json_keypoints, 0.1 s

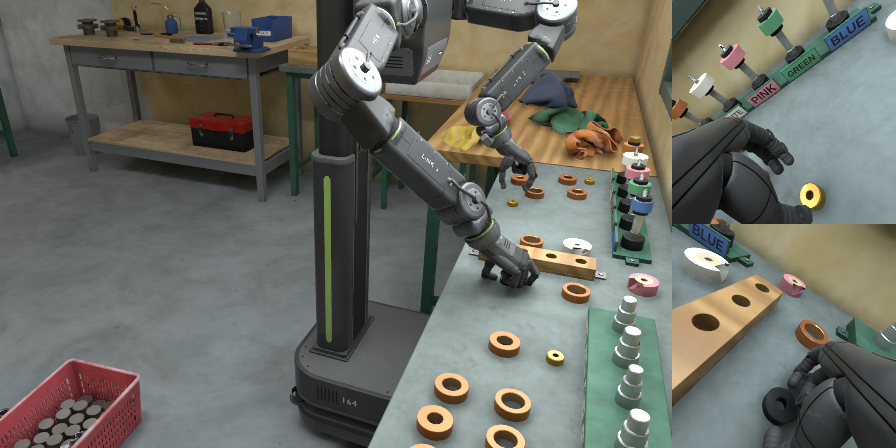R 388 -386 -2, 1 21 -98, 100 -1 0, 25, tips 13 13 91, 13 66 91, 5 36 62, -8 34 55, -18 33 50. L 348 -6 55, -1 -1 -100, -97 -25 1, 38, tips 13 -14 104, 20 -65 105, 5 -65 105, -8 -34 55, -18 -33 50. Base. Camera 442 -1351 563, -35 83 -43, 92 39 0
{"right": {"points": [387.4, -410.3, 115.7, 365.3, -385.4, -1.8, 410.7, -385.8, -1.6], "thumb": [13.0, 13.0, 90.6], "index": [13.4, 65.5, 91.2], "middle": [5.3, 36.5, 62.1], "ring": [-8.4, 33.9, 55.2], "little": [-17.7, 32.6, 50.1]}, "left": {"points": [348.4, -5.6, 175.0, 319.6, -13.5, 55.2, 375.9, 1.0, 54.8], "thumb": [12.6, -13.9, 104.4], "index": [20.0, -64.7, 105.4], "middle": [5.2, -64.7, 105.3], "ring": [-8.3, -33.7, 55.5], "little": [-18.2, -32.9, 50.4]}, "base": [0.0, 0.0, 0.000]}

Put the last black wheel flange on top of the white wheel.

{"right": {"points": [387.2, -410.1, 114.4, 366.1, -385.4, -3.1, 409.5, -385.8, -3.0], "thumb": [13.0, 15.2, 90.4], "index": [13.4, 62.5, 91.2], "middle": [5.3, 36.5, 62.2], "ring": [-8.5, 33.3, 55.2], "little": [-17.4, 32.6, 50.2]}, "left": {"points": [348.4, -5.7, 175.0, 319.4, -13.7, 55.2, 376.1, 1.0, 54.8], "thumb": [12.6, -14.1, 104.8], "index": [20.2, -64.0, 105.6], "middle": [5.2, -64.6, 105.3], "ring": [-8.1, -33.8, 56.1], "little": [-17.9, -32.2, 49.9]}, "base": [-0.2, -0.1, 0.000]}
